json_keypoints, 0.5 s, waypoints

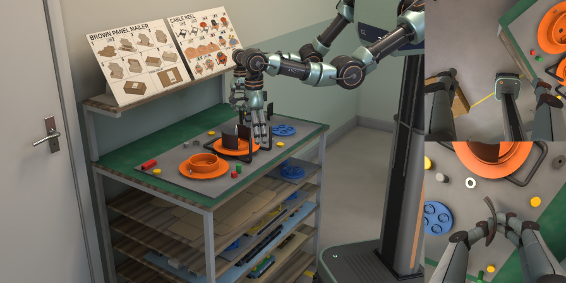R 556 -358 135, 6 11 -99, 96 -29 2, 0, tips 0 -8 145, 12 7 146, -12 6 147. L 657 236 269, 0 0 -100, 0 -100 0, 126, tips 0 75 145, 12 -74 147, -12 -74 147. Base. Camera 1051 1606 853, -17 -90 -40, -98 20 -4
{"right": {"points": [549.0, -371.6, 254.4, 546.6, -355.0, 135.2, 565.7, -360.8, 135.6], "thumb": [0.0, -8.3, 145.1], "index": [11.5, 7.4, 146.4], "middle": [-11.5, 6.1, 146.9]}, "left": {"points": [657.3, 235.7, 389.1, 657.2, 163.0, 268.9, 657.1, 309.1, 269.3], "thumb": [0.0, 75.1, 145.4], "index": [11.5, -74.1, 146.5], "middle": [-11.5, -74.1, 146.5]}, "base": [0.0, 0.0, 0.000]}

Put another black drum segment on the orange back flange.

{"right": {"points": [633.0, -265.1, 254.4, 640.4, -251.8, 134.9, 654.4, -266.0, 135.9], "thumb": [0.0, 7.4, 137.0], "index": [11.5, -4.6, 141.1], "middle": [-11.5, -7.1, 140.3]}, "left": {"points": [657.1, 236.6, 388.9, 657.0, 163.8, 268.8, 656.8, 309.9, 269.1]}, "base": [0.0, 0.1, 0.000]}
